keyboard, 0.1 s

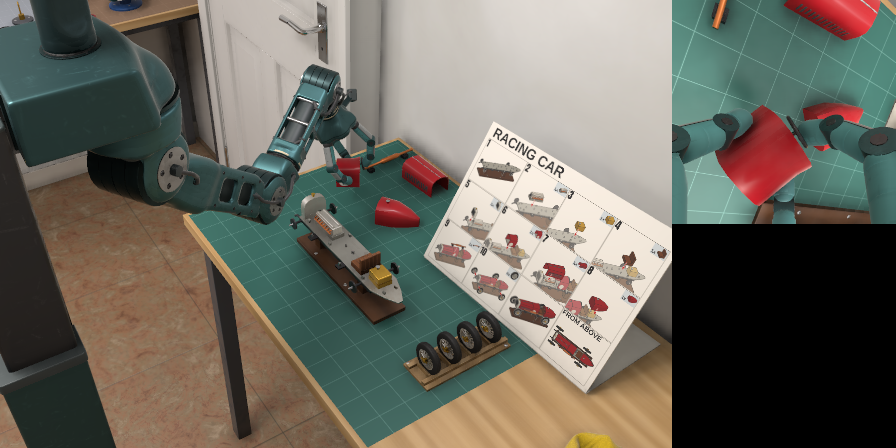R 29 902 1332, 43 90 -2, 42 -22 -88, 48, tips 0 -37 153, 18 10 148, -35 20 153. Base. Camera 997, -1 62 78, 100 2 0

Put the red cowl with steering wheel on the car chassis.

> a1 r12 s20 e4 l1 x15
